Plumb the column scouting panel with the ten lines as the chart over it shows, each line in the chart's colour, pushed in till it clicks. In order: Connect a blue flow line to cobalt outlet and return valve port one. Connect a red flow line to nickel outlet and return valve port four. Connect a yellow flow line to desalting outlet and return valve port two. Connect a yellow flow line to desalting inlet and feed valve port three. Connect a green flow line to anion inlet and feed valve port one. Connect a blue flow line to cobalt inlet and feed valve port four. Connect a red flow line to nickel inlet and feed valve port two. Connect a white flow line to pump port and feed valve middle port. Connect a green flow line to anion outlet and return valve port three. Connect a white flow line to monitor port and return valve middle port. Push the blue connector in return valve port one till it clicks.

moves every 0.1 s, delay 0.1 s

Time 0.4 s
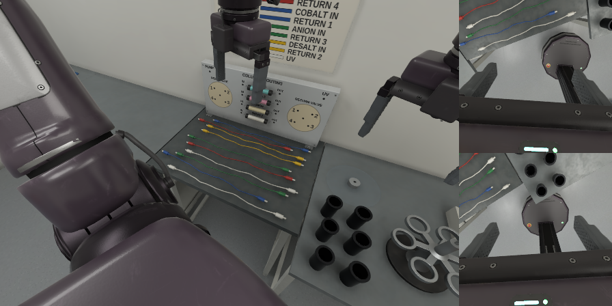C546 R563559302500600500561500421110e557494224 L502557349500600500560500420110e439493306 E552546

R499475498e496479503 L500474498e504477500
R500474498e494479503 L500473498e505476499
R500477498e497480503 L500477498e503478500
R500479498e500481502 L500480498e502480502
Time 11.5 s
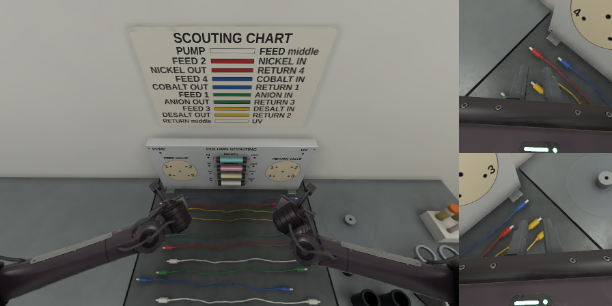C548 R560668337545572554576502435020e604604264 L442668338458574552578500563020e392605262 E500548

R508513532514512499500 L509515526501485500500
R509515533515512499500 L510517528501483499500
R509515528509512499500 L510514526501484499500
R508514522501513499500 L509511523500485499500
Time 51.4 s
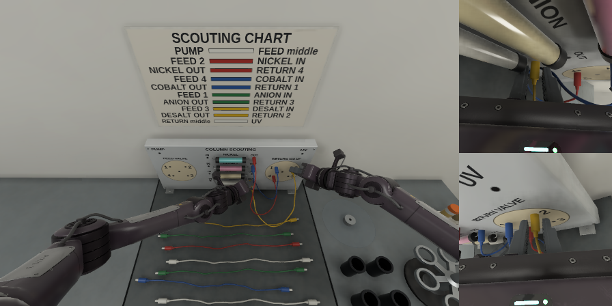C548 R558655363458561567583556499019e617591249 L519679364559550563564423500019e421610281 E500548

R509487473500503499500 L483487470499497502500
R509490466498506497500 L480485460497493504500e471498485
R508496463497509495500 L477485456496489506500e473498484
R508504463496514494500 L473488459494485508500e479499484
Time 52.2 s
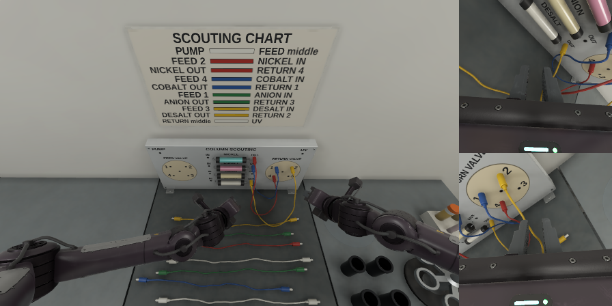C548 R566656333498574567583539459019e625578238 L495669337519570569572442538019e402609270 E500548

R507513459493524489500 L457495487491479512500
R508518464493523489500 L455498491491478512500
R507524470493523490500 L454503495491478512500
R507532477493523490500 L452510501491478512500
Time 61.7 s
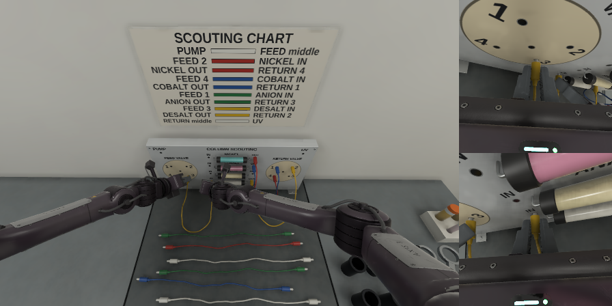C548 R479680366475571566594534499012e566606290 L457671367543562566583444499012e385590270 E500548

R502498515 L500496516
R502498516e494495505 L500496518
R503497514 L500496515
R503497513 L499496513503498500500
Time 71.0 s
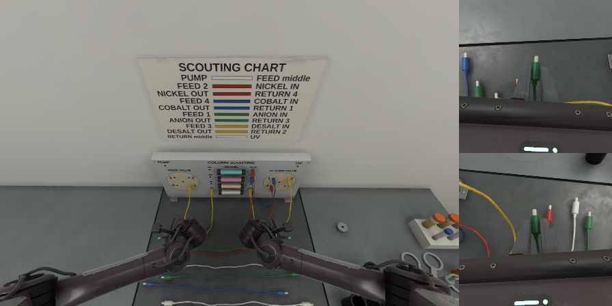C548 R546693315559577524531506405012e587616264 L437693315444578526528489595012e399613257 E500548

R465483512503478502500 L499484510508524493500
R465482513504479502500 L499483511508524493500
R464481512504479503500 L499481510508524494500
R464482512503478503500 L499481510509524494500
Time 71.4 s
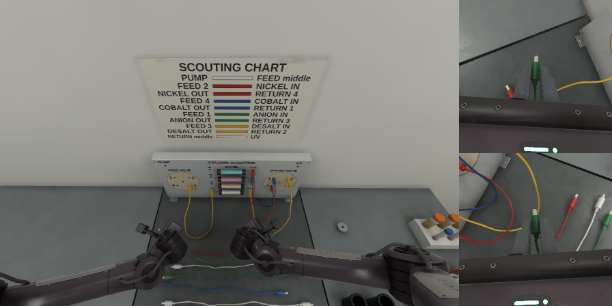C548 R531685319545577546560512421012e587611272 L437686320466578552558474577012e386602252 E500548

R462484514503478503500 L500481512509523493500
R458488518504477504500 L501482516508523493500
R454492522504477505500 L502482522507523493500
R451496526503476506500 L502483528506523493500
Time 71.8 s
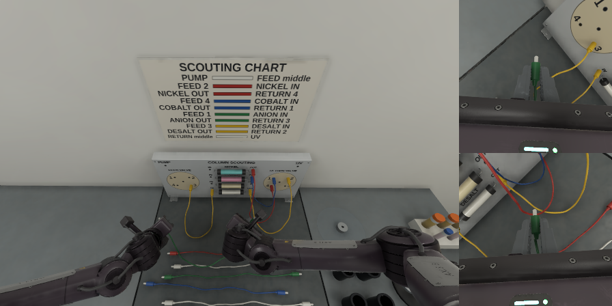C548 R513679327522575562583519447012e584608279 L437678327495573569577459548012e376589247 E500548

R448500529503475507500e486501507 L502483531506522493500
R449502530504476507500e483500509 L502485532505522494500
R452503530503478506500e481500509 L503488532505520494500
R461507530502482505500 L505494531504517495500
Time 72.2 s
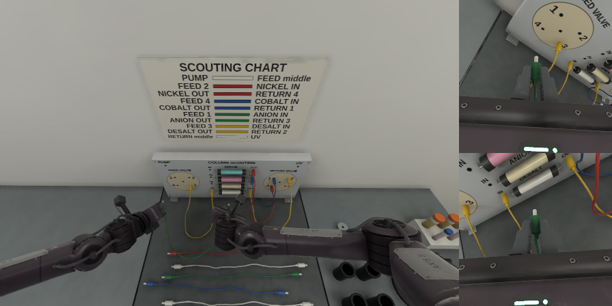C548 R490680340492573568594529481012e576609282 L438671341526566571584449517012e373582249 E500548

R472510530502487504500 L507501530502513496500
R485511527502492503500 L508505527501509498500
R494510522501495502500 L508507522501505499500e511512519
R499506515 L506505514501502500500
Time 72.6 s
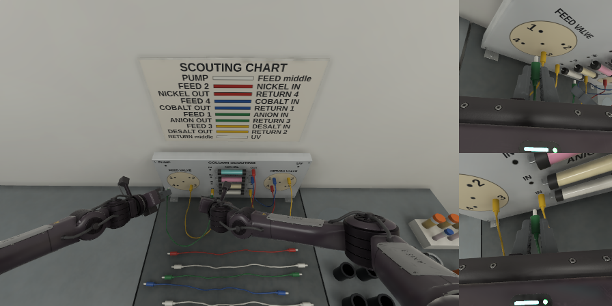C548 R479685353476570567594534498012e569609284 L440673353542562567583444500012e378587255 E500548

R500502508 L503501508
hold
L500499499500500500500
hold
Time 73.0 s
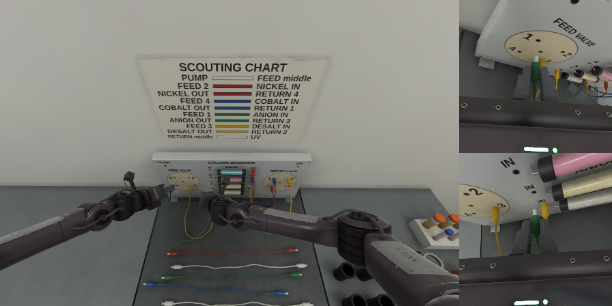C548 R479686356475570567594534499012e567609285 L441674357542562567583444499012e378588257 E500548

hold
hold
hold
L502498500
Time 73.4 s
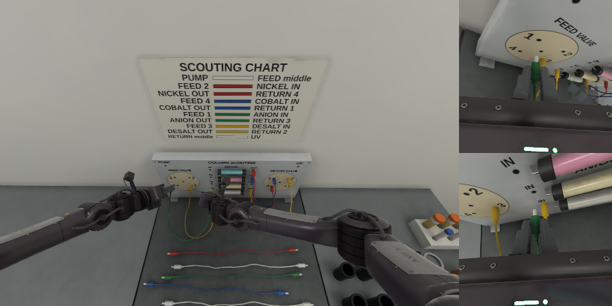C548 R479686356475570567594534499012e567609285 L441674357542562566583444499012e378588257 E500548

hold
hold
hold
R502499505 L502499504500501500500
R502498510500499500500 L503500509
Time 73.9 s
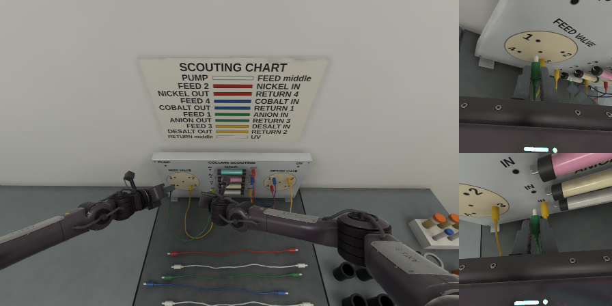C548 R479686356475570567594534499012e567609285 L441674357542562566583444499012e379588258 E500548

R502498513 L502500512
R501499513e492496506 L502500512
R501499510 L501498510
R501498506 L501499506
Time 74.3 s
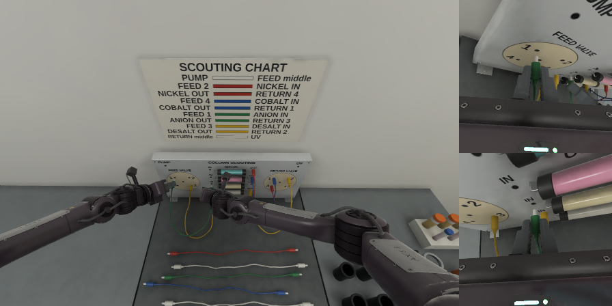C548 R479686362475570567594534500012e565607286 L442674363543562566583444499012e381590260 E500548

R502498505 L500499504
R501498505 L501498505
R502498507 L501497507
R502498508501501500500 L500497509
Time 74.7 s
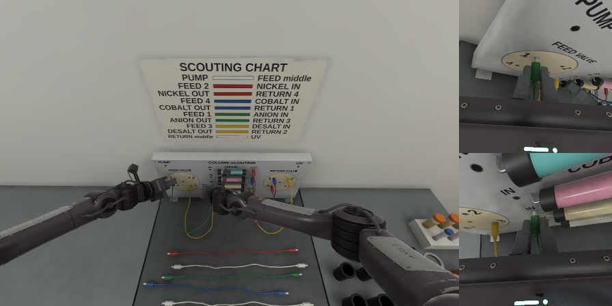C548 R479686365475570566594534500012e564607287 L442674365543562566583444499012e382591263 E500548

R502498510 L500497511501499500500
R503498512 L500496513
R503497514 L500496515503498500500
R503497515 L500495517
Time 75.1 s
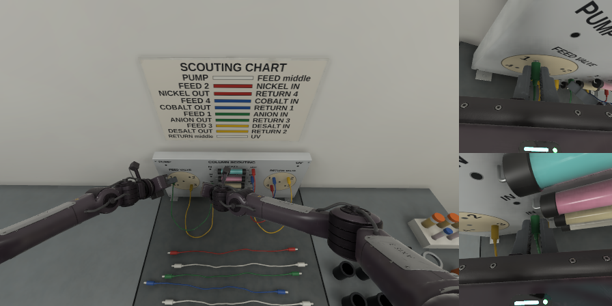C548 R479686368475571566594534500012e562607289 L442674368543563565583444499012e384592266 E500548

R503497514502502501500
hold
R503498509 L500496509502499500500
R502498504502501500500 L500497504
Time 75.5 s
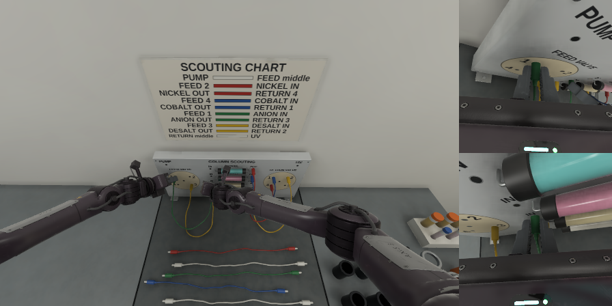C548 R479686369475571566594534499012e562608290 L442674369543563565583444499012e384592267 E500548

R502498501 L501498501501499500500
R501499500501500500500 L501498499
R502499500 L501498500501500500500
R502499500
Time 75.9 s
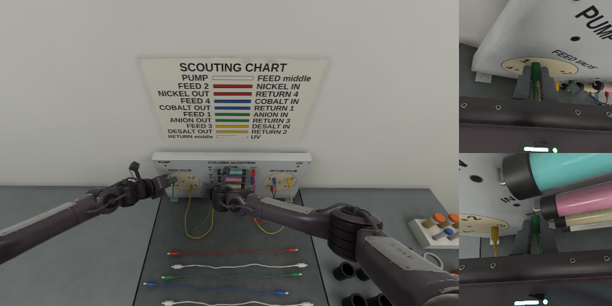C548 R479686366475571566594534500012e563608287 L442674367543562566583444499012e383591263 E500548

hold
hold
R502499500501500500510 L501498500501500500510
R502499500501500500507 L501498500501500500507
hold
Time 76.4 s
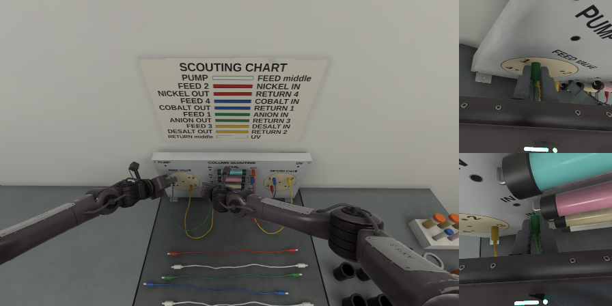C548 R479686366475570567594534500012e563608287 L442674367543562566583444499013e383591263 E500548

hold
hold
hold
R501497495 L500497495
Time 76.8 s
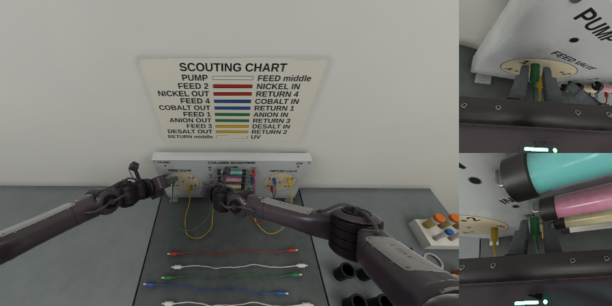C548 R479686366475570567594534500019e563608287 L442674367543562566583444499019e383591262 E500548

R502493490e506497501 L498494490
R506490483500501500500e513498500 L495492483499499501500
R511486474500503500500e520500496 L492490474498498502500
R518487465499507499500e523502491 L491492466497495504500
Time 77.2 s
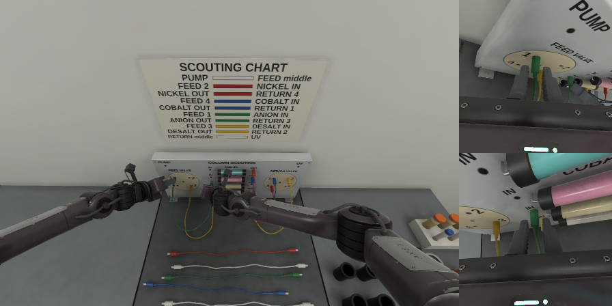C548 R482682359477570567594534498019e570607286 L439671360541563566584445501019e378587257 E500548

R526491459499512498500e522502489 L492498461495491506500
R533496454499517497500e518503490 L494508458493486507500
R538500453499522496500e512502492 L495515458492481508500
R540503452499525495500 L496519459493478508500
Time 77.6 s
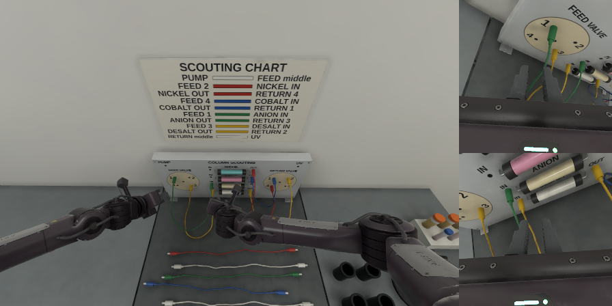C548 R495680340496572569592529474019e579608282 L436674343520573565586455524019e374583251 E500548

R540503451498525495500 L497521459495475507500
R540503450498525496500 L496521458496474506500e508519498
R540505450498525496500 L496520457496475506500e510520500
R540509450496525496500 L495518455495476507500e512522500
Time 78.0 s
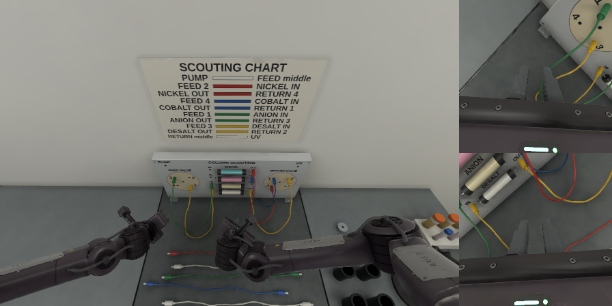C548 R512681319526574562578523441019e580607282 L434683325489578561574466557019e377590250 E500548

R539514449494525496500 L495517452494477507500e514523502
R539519449493526496500 L495516451494478508500e515521507
R538521449493526497500 L494515451494479508500e517518513
R537524451493525498500 L494516453494479508500
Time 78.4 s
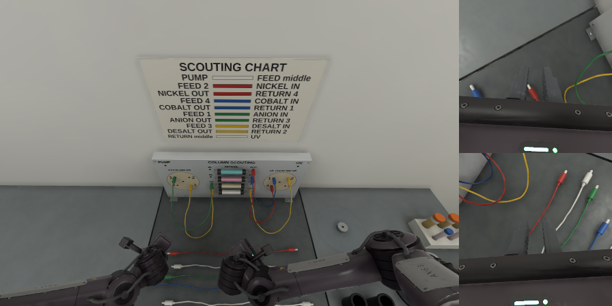C548 R529689297550577540550512414019e583613273 L431691303462581545553479582019e383599252 E500548

R534526454494524497500 L494518455493480509500
R529526460495522496500 L494521461493481510500
R522525469496520496500 L495523468493482510500
R514522479497516496500 L496521478495485509500
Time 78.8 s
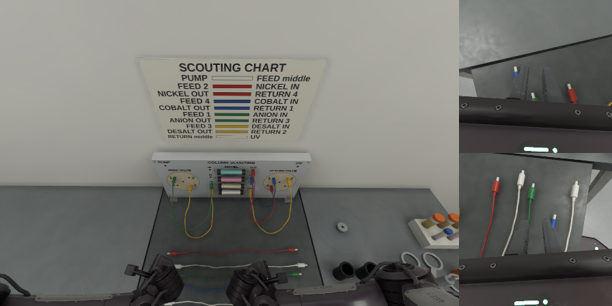C548 R541701280563577514519503402019e583620260 L428700287441577523529494596019e393609254 E500548

R508516488498511497500 L497516487496490506500
R504509494499506498500 L499510494498494503500
R501503498500502499500 L500504497
hold
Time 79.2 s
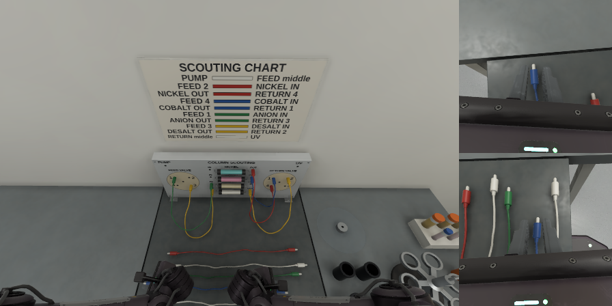C548 R543706276567574505508500400019e580623255 L427705283434574513519499598019e398614251 E500548

L500499500500500500500
hold
R501500499
hold
hold
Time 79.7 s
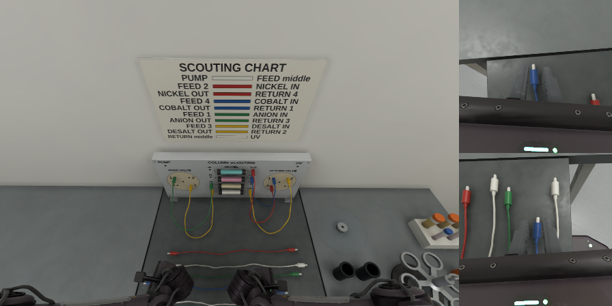C548 R543706276567574506508500400019e580623255 L427705283434574513519499598019e398614251 E500548

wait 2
R500502499500502500500 L500503499500498500500
R499506499500505500500 L500506499500495500500
R499510499500508500500 L501510499499493500500
R499513499500509500500 L501513499499492501500
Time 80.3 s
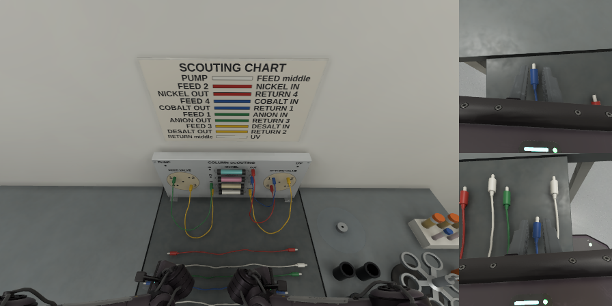C548 R543707276567574502503500400019e577624253 L427707283434574509514500599019e401617249 E500548

R500513499500507500500 L501513498500494501500
R500511498 L501511499500497500500
R500508499500501501500 L501508499
R500505499 L500505499
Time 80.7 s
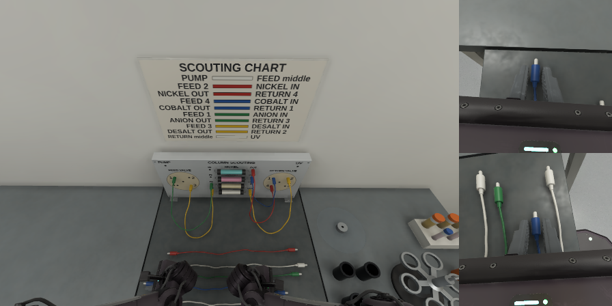C548 R543713276567574496494500400019e573626249 L427713283433574504506501600019e406620246 E500548

R500503499 L500502499
L501500499
hold
R500499499500500500481 L501500500500499500481
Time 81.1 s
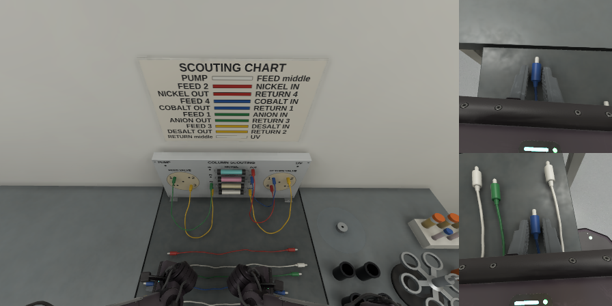C548 R543714276566575496494500400019e573627249 L427714283433574504506501600019e406620245 E500548

hold
L500499499
R501500500
hold
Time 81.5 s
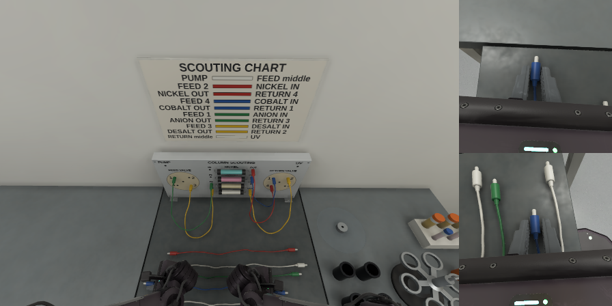C548 R543714276566575496494500400013e573626249 L427714283433574503505501600012e406621245 E500548

hold
hold
hold
R500495499501499500500 L501495500501501499500
R498489501501497500500 L502489501502503499500
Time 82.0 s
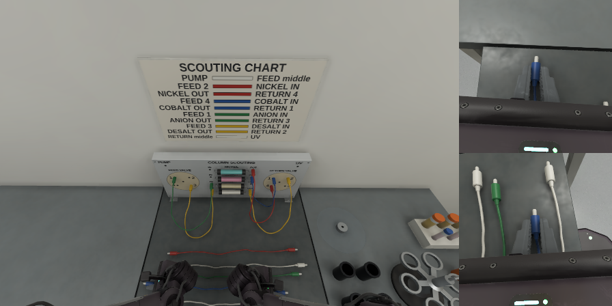C548 R543713276567575496494500400012e573626250 L427713283433574504506500600012e406620245 E500548

R495482505502493501500 L503481505502506498500
R491476510503489502500 L503475510503510497500
R484472519505484502500 L502471519505516495500
R478471526506479502500 L502468526506520494500
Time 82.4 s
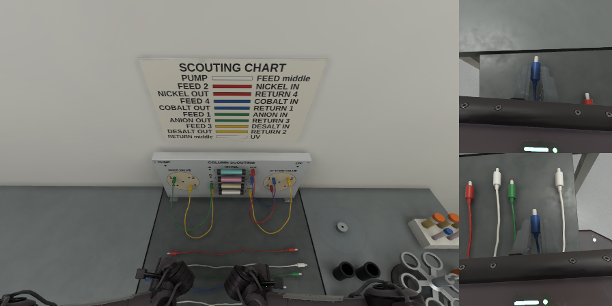C548 R538703282564576511511505401012e578622259 L428703288439577518522494597012e396613251 E500548

R474471531507476502500 L503467530506523493500
R471471534508474503500 L503468533507525492500
R469471535508474503500 L503468534507525492500
R469470535508474503500 L504467534507525492500
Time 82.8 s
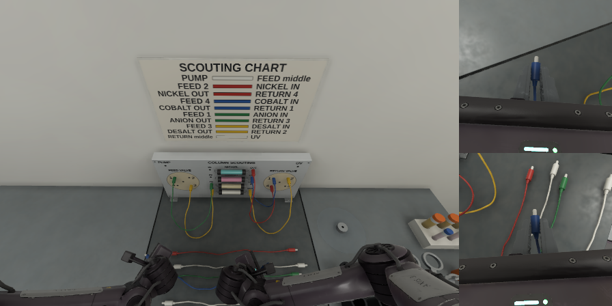C548 R526691296550575543547517414012e578614275 L429689303460580545554481582012e383598253 E500548

R468471535508473503500 L505469534508525492500
R467472536507473503500 L506473535508525492500
R464475539505474503500 L508483536508523491500
R462478542503475503500 L509492537508522489500
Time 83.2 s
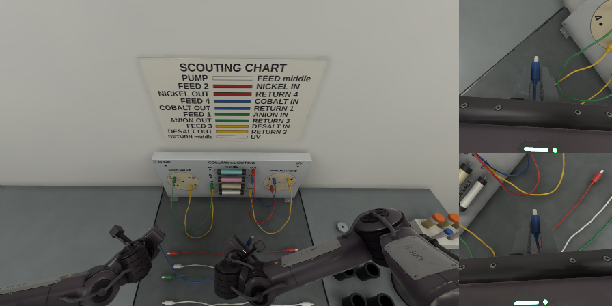C548 R510679313525571566577527442012e577604287 L432678319490577564576465554012e374585247 E500548

R460481544502475504500 L508502539508521488500e496489505
R458482546502475504500 L508508539508520488500e502500510
R459484546501475503500e504507492 L509511539508519488500e506509513
R462487545500476502500e500508492 L510512539508518488500
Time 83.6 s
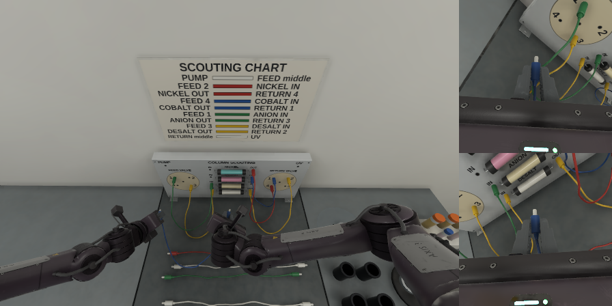C548 R492671333495570571591532475012e579604286 L436680336524567570580446524012e374583250 E500548

R468494543500480502500 L511513538507516490500
R474502539500485502500 L511514536506514492500
R484507533500490502500 L511513530504511494500
R492509526499494501500 L509510525503507496500
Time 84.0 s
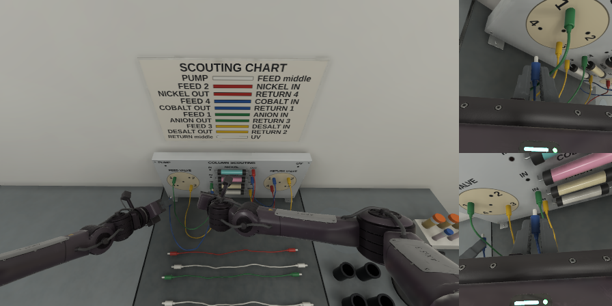C548 R480671350477569568594534497012e575606285 L440687351547556568575434502012e382592258 E500548

R497507517 L506506516
R500503509 L504502509501501500500
hold
L501499499
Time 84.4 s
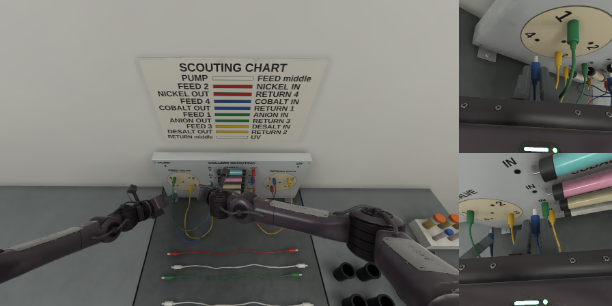C548 R479673356475570567594534499012e572606286 L442689357550554567574433498012e385596261 E500548

R501500499
hold
hold
R503500505e498497504 L501500505499500500500
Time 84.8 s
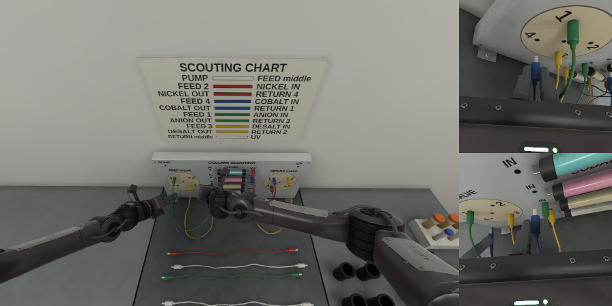C548 R479673356475570567594534499012e572606286 L442689357550554567574433499012e385596261 E500548

R503500510500499500500 L501500510498500500500
R502499513 L501499513
R502499514 L502499513
R501499510 L501499510
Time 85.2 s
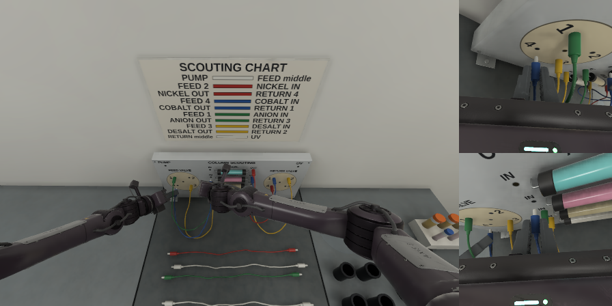C548 R479673361475570567594534500012e571605287 L442689362550556566574433500012e387597265 E500548

R501498507 L501499507
R501498505501500501500 L501498505
R502499505 L500498505
R502499507 L500497507501500500500
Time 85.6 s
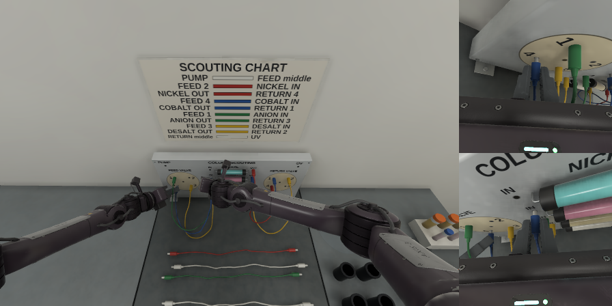C548 R479673365474570567594534500012e570605288 L442689365551556566574433500012e389597267 E500548

R502498509 L500497509
R503498510501501500500 L499497511
R503498512 L499496513502499500500
R503498514 L499496515
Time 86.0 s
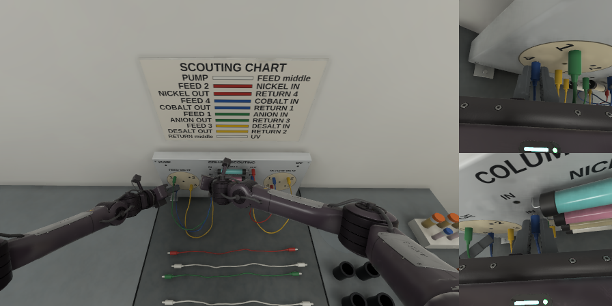C548 R479673368474570566594534501012e568605290 L442689368552556565574433499012e391598270 E500548

R503498514501502500500 L499496515
R503498515
R503498514
R503498509 L499497509
